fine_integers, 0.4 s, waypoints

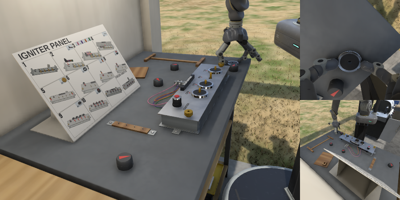R 207 -382 11, -1 0 -100, -98 -19 1, 49, tips 0 -38 161, 30 122 159, 0 34 161, -30 122 159. Base. Camera 538 795 428, 8 -89 -46, -100 -5 -8
20716,-38233,1108,24178,-19900,-127,4908,0,-3833,16105,3034,12184,15916,0,3404,16128,-3035,12186,15915,0,0,0

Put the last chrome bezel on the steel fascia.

20791,-38181,2928,24185,-19901,-143,3179,0,-3419,15913,3034,10894,16852,0,2815,15846,-3034,10917,16832,-2,2,-1
